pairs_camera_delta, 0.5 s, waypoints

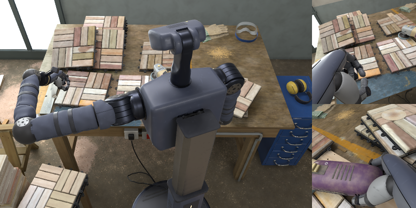R 98 -82 1817, -30 5 95, 94 -17 31, 39, tips 14 11 127, 20 72 125, 4 59 126, -12 58 122, -27 60 109. L -422 -83 1479, 46 58 67, 2 75 -66, 0, tips 18 -37 106, 19 -56 108, 6 -44 74, -10 -40 66, -21 -39 60. Base. Camera 1380, 1 -66 -75

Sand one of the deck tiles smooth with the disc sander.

R: position x=-78 y=-11 z=+7 rotation rx=+1.4 ry=-4.7 rz=-5.6 grip=-15 thumb thumb_x=+3 thumb_y=+23 thumb_z=-2 index index_x=+1 index_y=-20 index_z=-5 middle middle_x=+1 middle_y=-12 middle_z=-5 little little_x=-1 little_y=+0 little_z=+0 | L: position x=-1 y=+1 z=+0 rotation rx=+0.0 ry=+0.1 rz=+0.0 thumb thumb_x=+0 thumb_y=+0 thumb_z=+0 index index_x=+0 index_y=+0 index_z=+0 middle middle_x=+0 middle_y=+0 middle_z=+0 ring ring_x=+0 ring_y=+1 ring_z=+0 little little_x=+0 little_y=+0 little_z=+0 | base forward=+0 left=+0 turn_left=+0.0
